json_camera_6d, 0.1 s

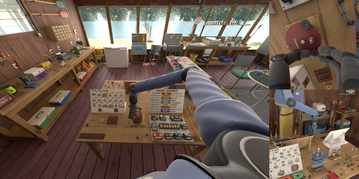R -11 281 966, 0 77 63, -39 58 -71, 20, tips 0 -22 158, 15 20 159, -15 21 160. Base. Camera 934, 0 -77 -63
{"arm": {"position": [-0.011, 0.281, 0.966], "rotation": [0.922, 0.243, -0.301, -0.387, 0.584, -0.713], "gripper": 0.020, "thumb": [0.000, -0.022, 0.158], "index": [0.015, 0.020, 0.159], "middle": [-0.015, 0.021, 0.160]}, "base": [0.000, 0.000, 0.000]}

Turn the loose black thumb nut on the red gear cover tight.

{"arm": {"position": [-0.012, 0.280, 0.966], "rotation": [1.000, -0.016, 0.017, 0.023, 0.631, -0.775], "gripper": 0.018, "thumb": [0.000, -0.019, 0.158], "index": [0.015, 0.019, 0.159], "middle": [-0.015, 0.019, 0.160]}, "base": [0.000, 0.000, 0.000]}
